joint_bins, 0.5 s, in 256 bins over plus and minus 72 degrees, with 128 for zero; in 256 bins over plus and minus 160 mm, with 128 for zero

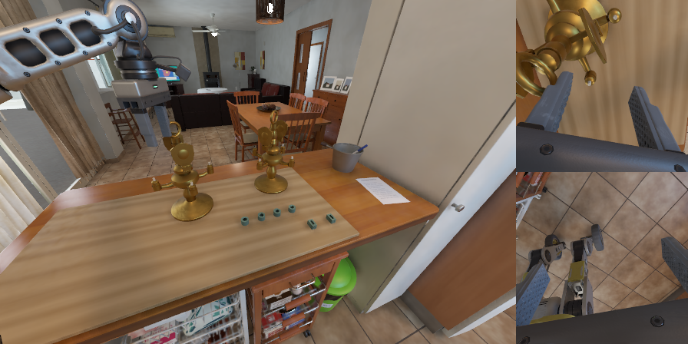R joints 121 72 -96 119 -70 105 -130, 340 -301 217, 0 0 -100, 0 -100 0, 110. L joints 136 63 -112 87 -71 111 -48, 412 390 289, 0 0 -100, -95 -31 0, 56. Torso joints 473. Base. Head 20 31. Camera 124 31 429, 80 30 -52, 35 -94 0

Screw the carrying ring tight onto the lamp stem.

128 128 128 128 128 128 128 255 121 117 127 108 126 125 132 130 128 128 128 128 128 128
